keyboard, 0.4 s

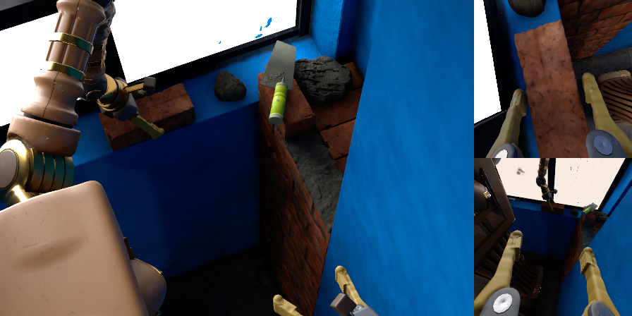R 80 1060 345, -49 42 76, 87 18 46, 100. L -247 1326 849, 42 88 20, 40 2 -92, 96. Camera 1366, -3 88 48, 100 3 0

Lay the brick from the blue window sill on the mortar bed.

L> d3 f7 w2
